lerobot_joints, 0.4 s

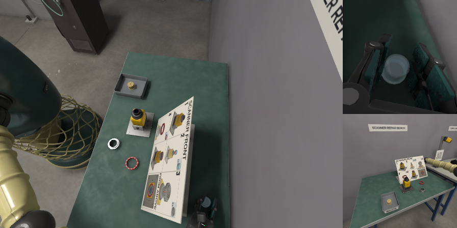R joints 93 59 82 47 148 67 -77, 949 -638 39, 51 64 -57, 79 -62 0, 34. Torso joints 430. Camera 792 -606 813, 7 44 -89, 99 -12 2
{"j1.pos": 93.3, "j2.pos": 58.8, "j3.pos": 82.1, "j4.pos": 46.6, "j5.pos": 147.8, "j6.pos": 67.4, "j7.pos": -76.9, "grip.pos": 30, "t1.pos": 430.3}

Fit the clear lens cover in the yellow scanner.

{"j1.pos": 94.5, "j2.pos": 58.8, "j3.pos": 82.0, "j4.pos": 46.6, "j5.pos": 147.3, "j6.pos": 68.1, "j7.pos": -76.0, "grip.pos": 23, "t1.pos": 430.3}
